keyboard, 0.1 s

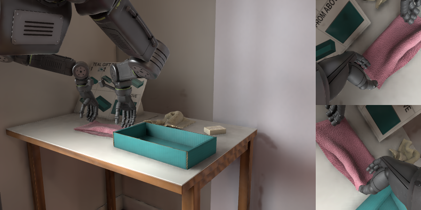R -150 291 1069, -17 88 -44, 31 47 82, 44, tips 13 11 104, 17 68 105, 3 68 105, -10 68 102, -24 69 92. L -306 291 1171, -28 88 -37, -54 -47 -70, 44, tips 13 -11 104, 17 -68 105, 3 -68 105, -11 -68 103, -24 -69 91. Base. Camera 1082, 0 20 98, 100 1 0

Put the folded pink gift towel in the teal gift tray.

-
